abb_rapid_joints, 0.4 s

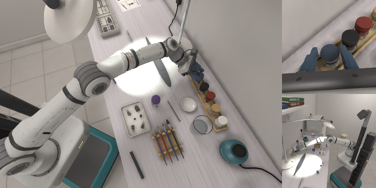R joints -63 66 45 119 -53 94, 579 670 64, 82 5 -58, 5 -100 -2, 47. Torso joints 350. Camera 515 190 718, -23 36 -91, 90 43 -6
MoveAbsJ [-62.9,66.4,45.2,118.5,-53.1,93.7], vmax, fine, tool0;
g_MoveTo 46.5;
Set_torso [349.8];

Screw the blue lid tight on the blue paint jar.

MoveAbsJ [-60.7,59.3,59.4,111.9,-37.3,93.3], vmax, fine, tool0;
